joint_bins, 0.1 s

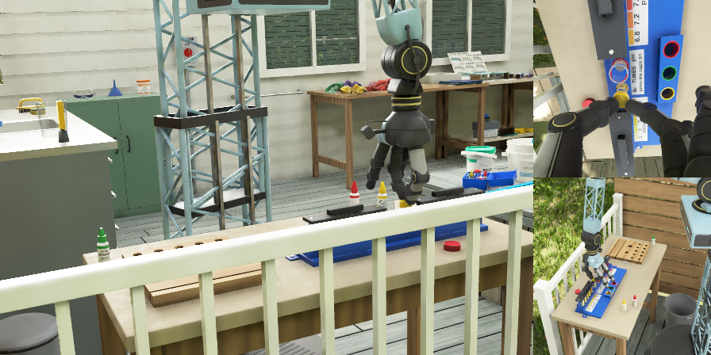R joints 16 70 12 105 -70 12 -96, 627 -60 107, 1 -1 -100, -89 45 -2, 8, tips 0 -17 174, 30 111 168, 0 14 175, -30 107 170. Torso joints 880. Camera 1372 -1140 432, -72 66 -21, 68 73 -5

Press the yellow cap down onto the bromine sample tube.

128 125 128 130 128 128 128 23 128 119 129 128 133 124 128 139 130 128 135 123 128
